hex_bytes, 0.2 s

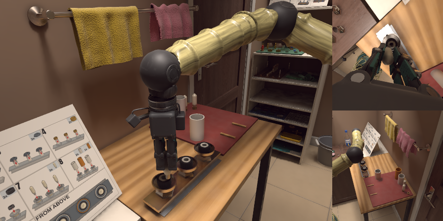R -19 340 453, 0 100 0, 8 0 100, 22. Camera 1315, -2 41 91, 100 6 0

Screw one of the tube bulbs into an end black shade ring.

8067E6807800800800E2F
